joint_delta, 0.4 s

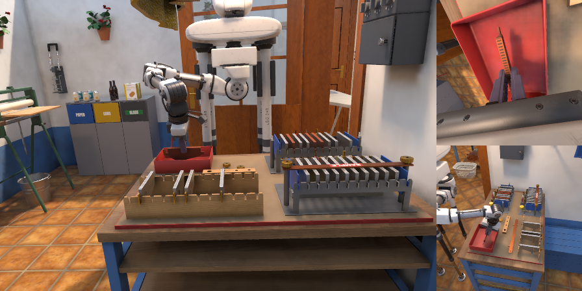R joints 81 103 -94 112 110 -100 -61, 581 -195 88, -34 -1 -94, 94 1 -34, 8. Torso joints 682. Base. Camera 1578 -3 391, -96 -6 -29, -5 100 -5

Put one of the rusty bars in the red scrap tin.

R500495496499496504498510 B500500500
